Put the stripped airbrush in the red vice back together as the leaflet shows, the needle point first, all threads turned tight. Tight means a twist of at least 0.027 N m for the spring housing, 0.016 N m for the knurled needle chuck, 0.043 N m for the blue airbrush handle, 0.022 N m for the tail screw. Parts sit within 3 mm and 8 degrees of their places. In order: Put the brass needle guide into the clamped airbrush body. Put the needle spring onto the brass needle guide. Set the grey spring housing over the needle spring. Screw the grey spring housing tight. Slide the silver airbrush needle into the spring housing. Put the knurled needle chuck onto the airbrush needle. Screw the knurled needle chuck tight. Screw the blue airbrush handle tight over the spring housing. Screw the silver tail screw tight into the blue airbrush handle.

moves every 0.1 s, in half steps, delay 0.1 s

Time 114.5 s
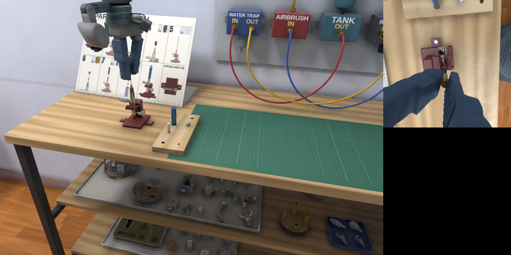C529 R457568433503600496443498418008e431431379

R500510497
R499508498
R500508500
R500508500
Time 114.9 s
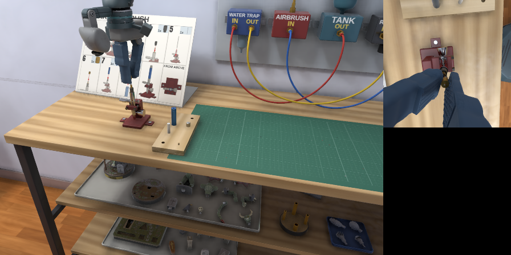C529 R457570433503600496443498418008e432433380

R500510500
R500510500
R500508500
R500506497
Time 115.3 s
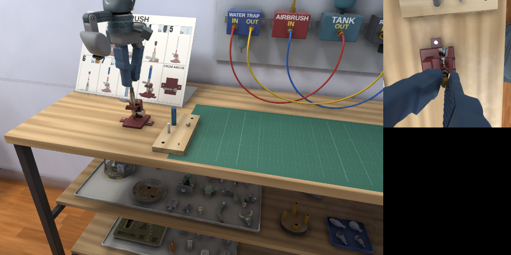C529 R457573434503600496443498418008e432435381

R500502497
hold
hold
R499498498500500500505
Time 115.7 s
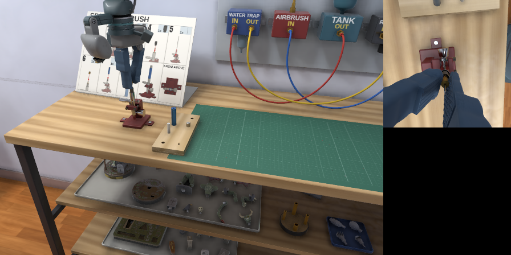C529 R457574434503600496443498418008e432435381

R499498498500500500504
hold
hold
R498496497
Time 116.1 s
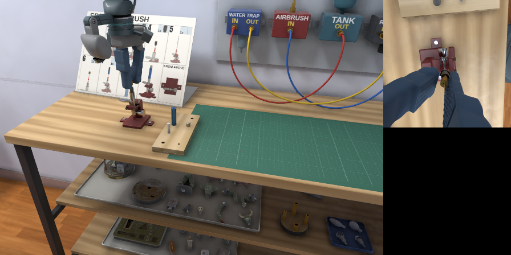C529 R457574434503600496443498418012e432435381

R500498493497500507500
R503498490493500517500
R505500489493500517500
R499502488
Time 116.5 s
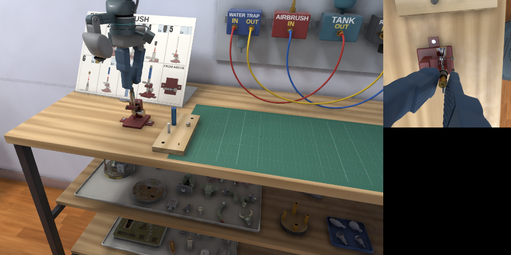C529 R458574433496600492443491418012e436438380

R502502486500500503500
R513500484
R520498486
R515498497
